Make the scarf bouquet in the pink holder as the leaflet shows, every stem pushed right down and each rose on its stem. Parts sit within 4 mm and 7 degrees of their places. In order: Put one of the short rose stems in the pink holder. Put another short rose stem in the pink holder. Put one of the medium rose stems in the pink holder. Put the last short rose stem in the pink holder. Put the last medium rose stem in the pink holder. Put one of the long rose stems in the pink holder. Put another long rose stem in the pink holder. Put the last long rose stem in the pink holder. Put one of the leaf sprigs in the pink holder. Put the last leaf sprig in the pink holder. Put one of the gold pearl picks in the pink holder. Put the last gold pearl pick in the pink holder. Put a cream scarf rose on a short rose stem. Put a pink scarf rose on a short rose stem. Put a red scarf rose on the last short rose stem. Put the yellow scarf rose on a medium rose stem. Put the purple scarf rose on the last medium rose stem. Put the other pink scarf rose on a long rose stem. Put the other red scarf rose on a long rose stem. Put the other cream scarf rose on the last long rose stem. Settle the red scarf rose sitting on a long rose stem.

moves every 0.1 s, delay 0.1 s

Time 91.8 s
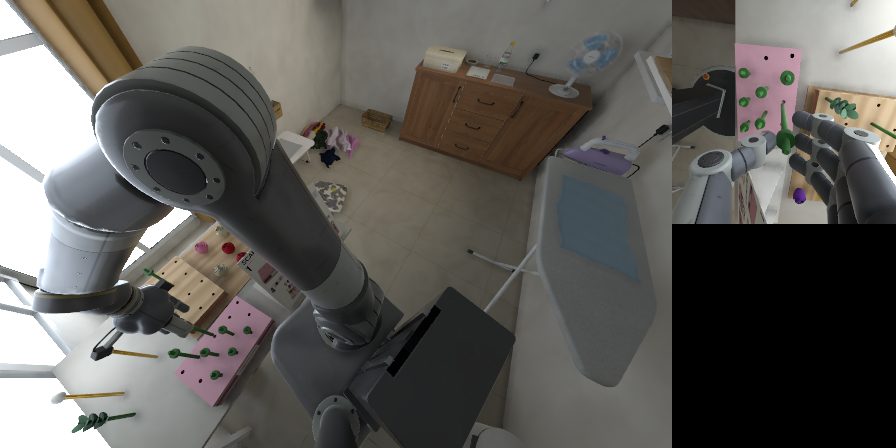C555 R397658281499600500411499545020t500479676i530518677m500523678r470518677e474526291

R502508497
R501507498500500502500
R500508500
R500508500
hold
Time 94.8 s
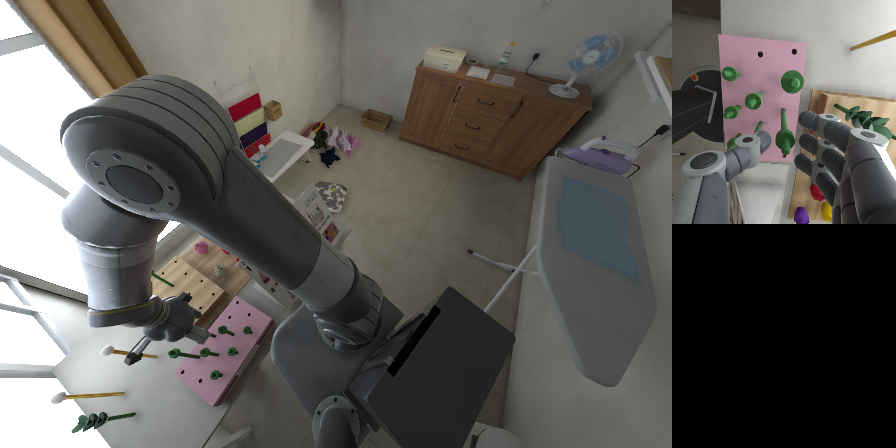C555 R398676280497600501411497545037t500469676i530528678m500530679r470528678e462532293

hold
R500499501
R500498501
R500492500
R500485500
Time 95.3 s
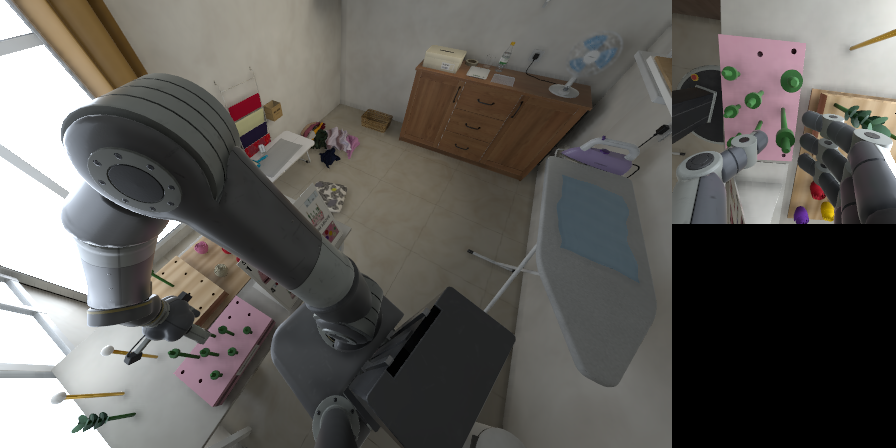C555 R397675280497600501411497545039t500468676i530530678m500530679r470530678e464531293

R497473502
R492462506
R482460514500501499500
R472465522500502499500
R464477528500503499500
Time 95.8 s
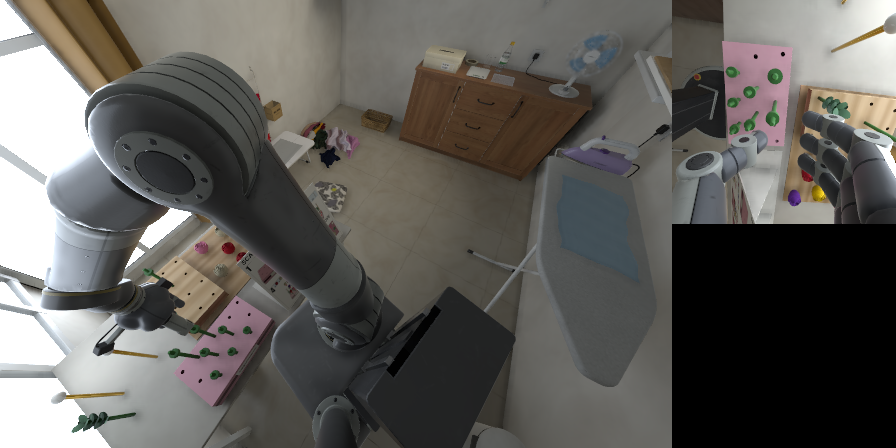C555 R390656286497600501411497546039t500468676i530530678m500530679r470530678e470528293

R460487532500504499500
R458495533500504499500
R457501534500504499500
R457505534500504499500
R458508534500505500500
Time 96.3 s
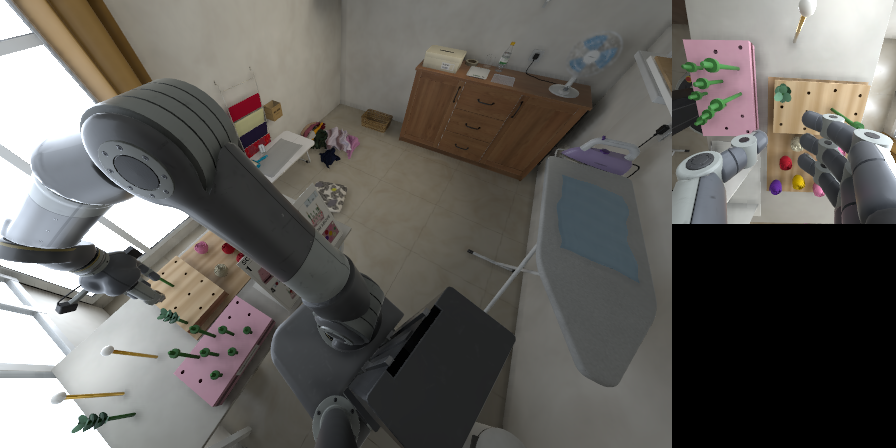C555 R367653304500600500415500553039t500468676i530530678m500530679r470530678e454538302

R458510533500504500500
R459512532501504500500
R460516531501504501500
R463520529500503501500
R473525521
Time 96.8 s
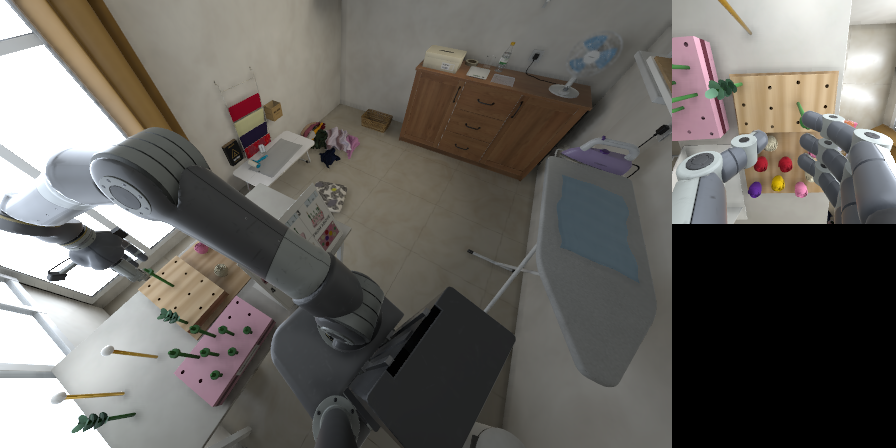C555 R344661321501600500419501559039t500468676i530530678m500530679r470530678e436558309

R484528513
R493521505
R498512501e498505504
R500505499e501501503
R501501500e501499501
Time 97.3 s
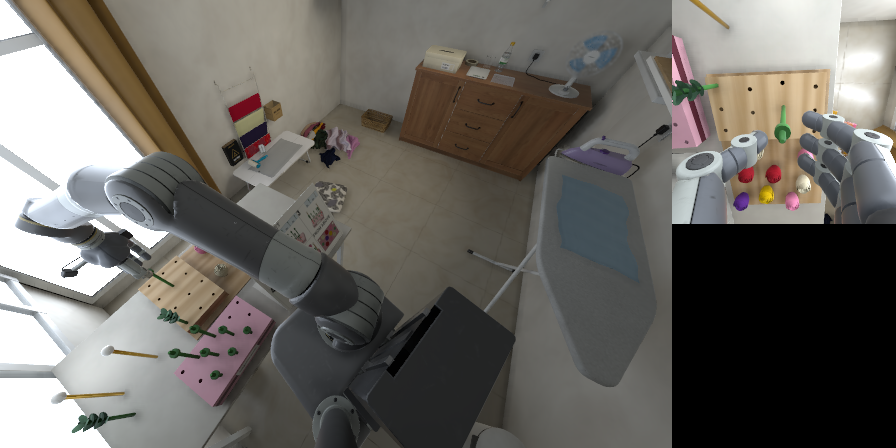C555 R340671325500600500420500559039t500468676i530530678m500530679r470530678e431565312

Re500499500
hold
R500501500t500504500i500496500m500495499r500496500
R500507500t500512500i500488500m500487499r500488500
R501514500
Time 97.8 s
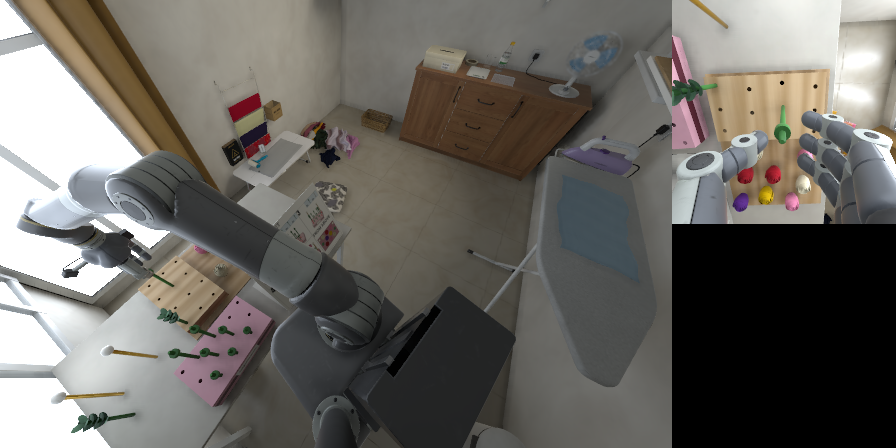C555 R340672325500600500419500559031t500471676i530526678m500526678r470526678e430566312

R501514500t500502500i500499500m500499500r500499500
R500511500t500505498i500498499m500498499r500498499
Rt500501500i500499500m500499500
R500502500t500505499i500496500m500497500r500496500
R500500500t500506499i500496500m500496500r500496500
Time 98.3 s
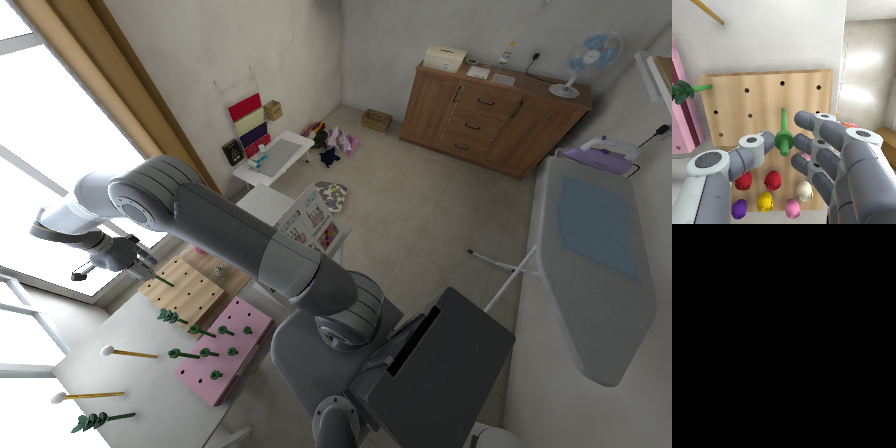C555 R340677325500600500419500559021t500477676i530520678m500521678r470520677e430567312

Ri500497499m500496499
Rm500495498
Rm500494499
R500499500
R500494500t500503499m500495499
R500486500
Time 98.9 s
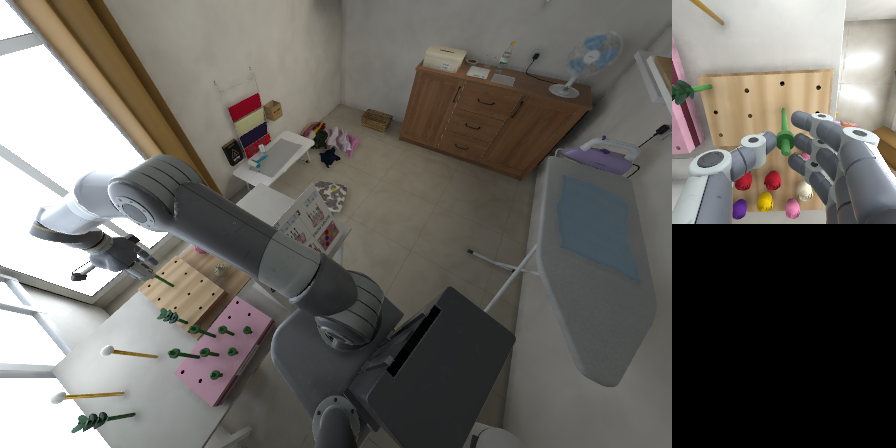C555 R340676325500600500419500559020t500479675i530517677m500522679r470517677e430567312

R500475500t500502499
R501466500
R500458500r500501500
R502453499
R512455494
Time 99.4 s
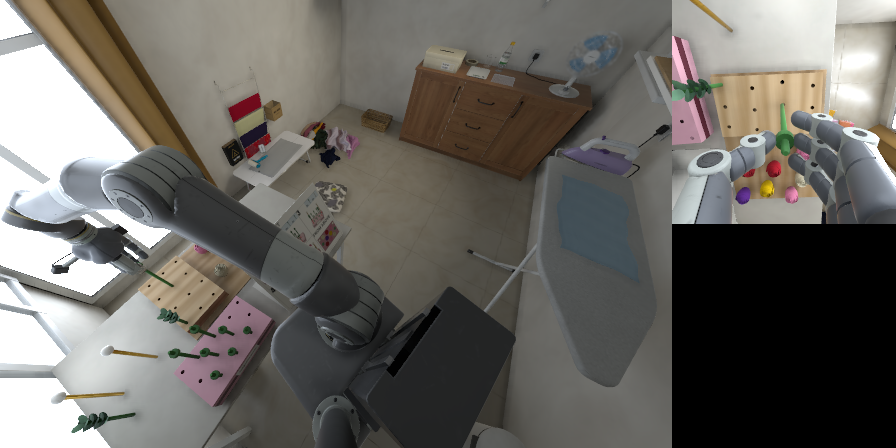C555 R340659324500600500419499559020t500478675i530517677m500522679r470517677e434559310

R525462489
R537477484
R544492481
R547502479
R548505479500501499500
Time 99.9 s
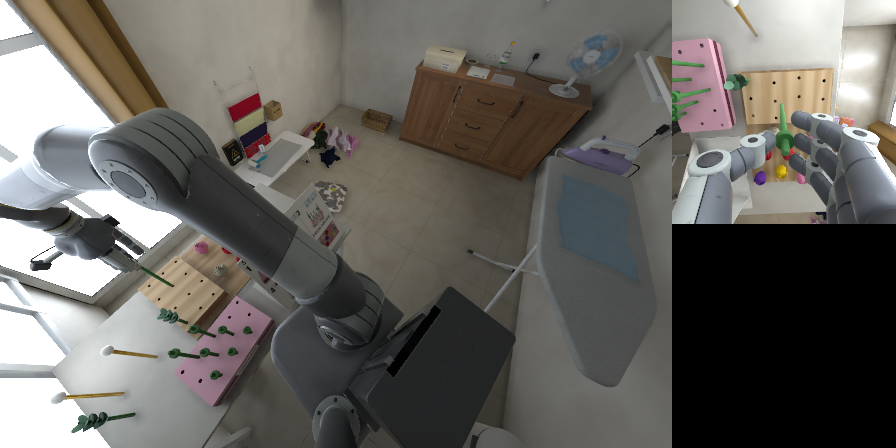C555 R358646317499600501419499559020t500478675i530517677m500522679r470518677e452540304

R548506479
R547506479
R547507479
R547507479
R547507479
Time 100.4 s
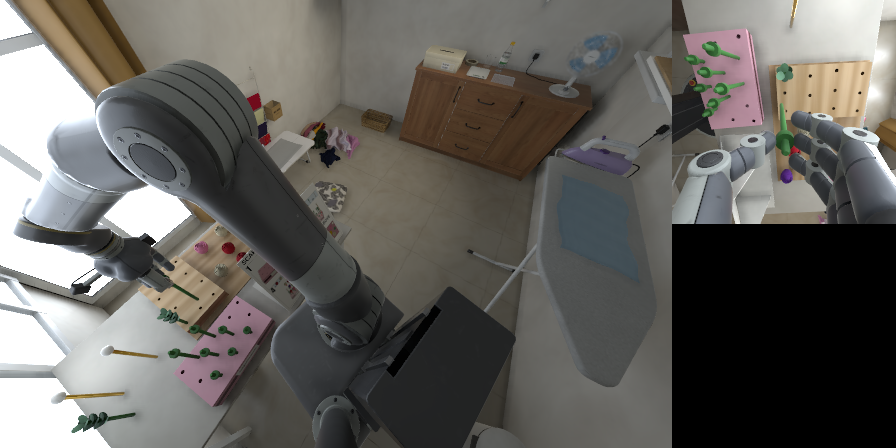C555 R384650305499600501420499560020t500478675i530517677m500522679r470518677e471528296

R545508480
R538511483
R528513488
R515512493
R505509497
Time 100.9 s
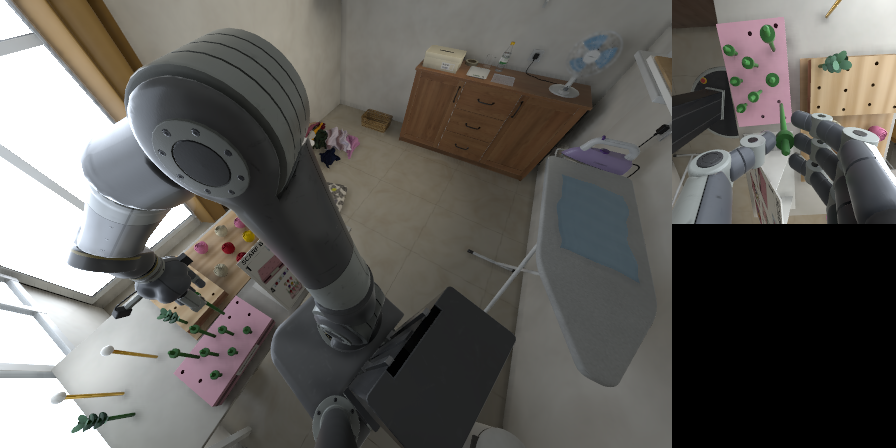C555 R404655296500600501420499560020t500478675i530517677m500522679r470518677e481524291

R501504499
hold
hold
R501504500500500501500
R501508499501500503500
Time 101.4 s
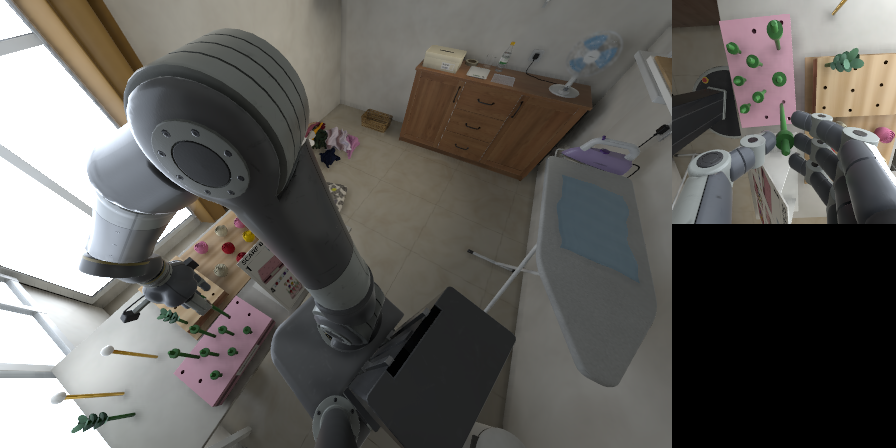C555 R405657296500600501420499560020t500478675i530517677m500522679r470518677e480524291

R501508498
R501507498501500502500
R500508499
R501508500
R501505500
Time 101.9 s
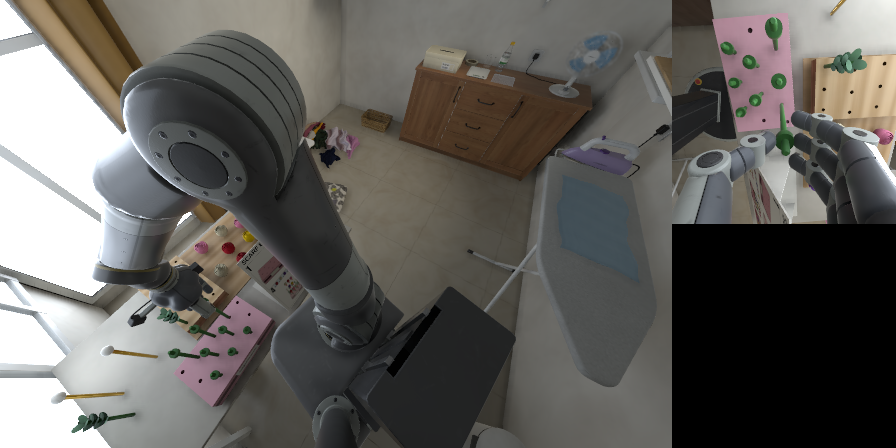C555 R405662295496600502420496560020t500478675i530517677m500522679r470518677e479525291

hold
hold
hold
R499504501
R499509501
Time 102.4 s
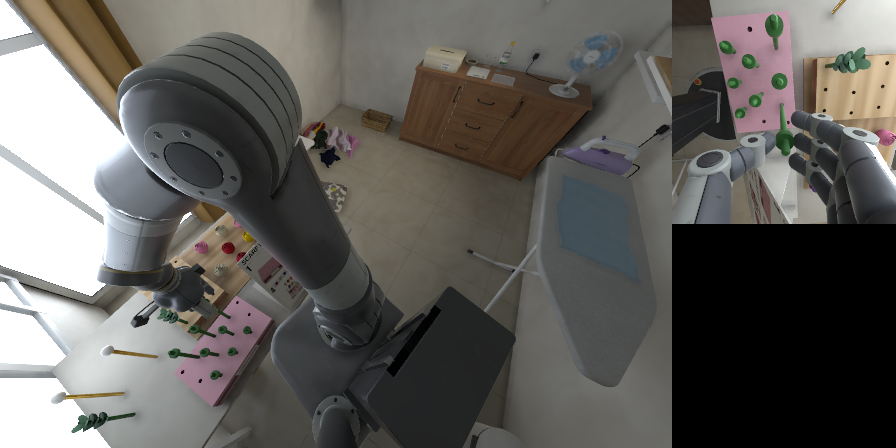C555 R406663295496600502420496560020t500478675i530517677m500522679r470518677e478525292

R499514501
R500518500
R500520500
R501519500
R501514500e490505507
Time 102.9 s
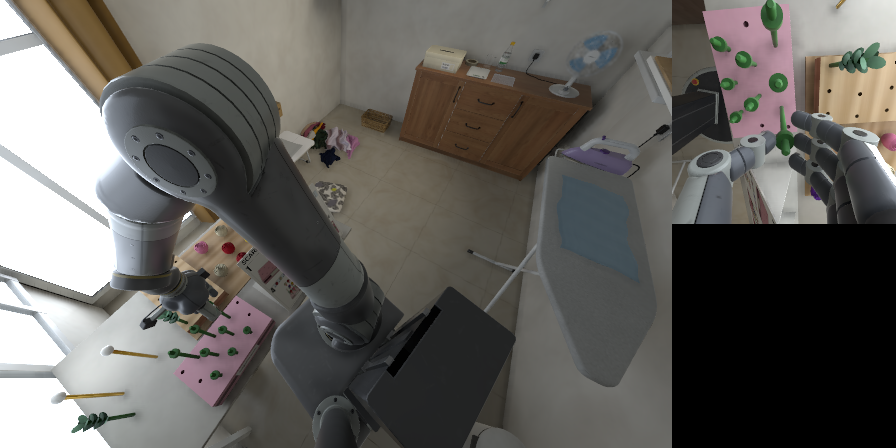C555 R405672295497600502420496560020t500478675i530517677m500522679r470518677e471528294

R500509499
R500505500
hold
hold
Rt500501500m500496499
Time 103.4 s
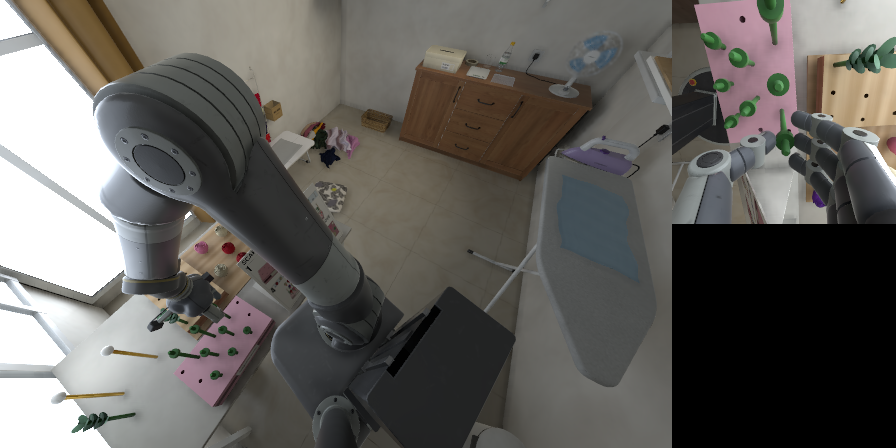C555 R405676295496600502420496560020t500478675i530517677m500522679r470518677e469529296

Rm500499500
Rt500499500i500501500m500501500r500501500
Rt500498500i500503500m500502500r500503500
Rt500496500i500504500m500503500r500504500
Rt500495500i500505500m500504500r500505500
Rt500488500i500513501m500511500r500513501
Rt500487500i500515501m500512499r500515500
